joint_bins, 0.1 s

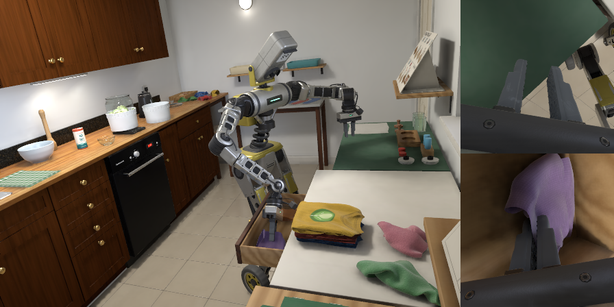R joints 64 58 -108 83 35 -62 32, 452 -475 738, 27 -54 -80, 35 -72 60, 3. L joints 65 61 -65 120 81 -99 20, 377 250 953, 0 0 -100, -59 -81 0, 24. Torso joints 427. Base. Camera 1298 -1323 1501, -73 61 -31, 66 73 -14

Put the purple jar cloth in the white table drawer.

127 126 127 129 124 125 132 0 128 128 128 128 128 128 128 56 128 128 128 128
